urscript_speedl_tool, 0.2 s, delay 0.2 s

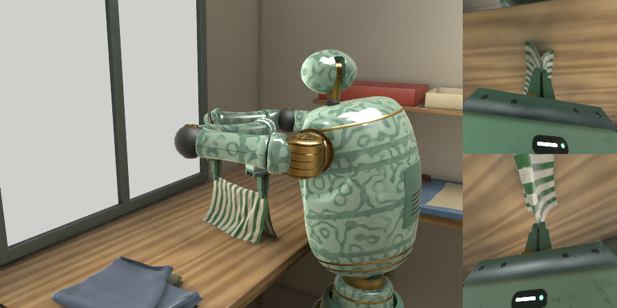R -57 527 1729, -1 100 0, -79 -1 -61, 2. L 101 525 1521, 1 100 0, -80 1 -60, 2. Base. Camera 685, 0 25 97, 100 1 0

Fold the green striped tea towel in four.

speedl(in_tool([0.028, -0.128, -0.039, 0.01, 0.00, 0.43]), a=5) # right
rq_move(255) # right
speedl(in_tool([0.016, -0.020, -0.043, 0.00, -0.01, 0.45]), a=5) # left
rq_move(255) # left
set_base([0.000, 0.000, 0.00])
